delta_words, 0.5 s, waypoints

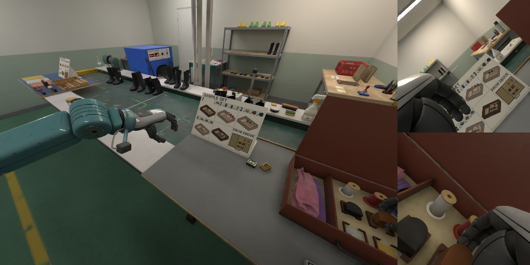R 649 509 186, 3 100 5, 56 -6 82, 42, tips 15 19 124, 21 75 125, 4 77 125. L -108 287 372, 28 91 31, -62 42 -66, 41, tips 15 -19 124, 21 -75 125, 4 -75 125. Base. Head 0 37. Camera 591, 0 60 80, 100 0 0

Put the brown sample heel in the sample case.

R down 12 close 15t501515497i500491499m500494499 L right 0 open 1t500499500i500501500m500500500 B500500500 E500500
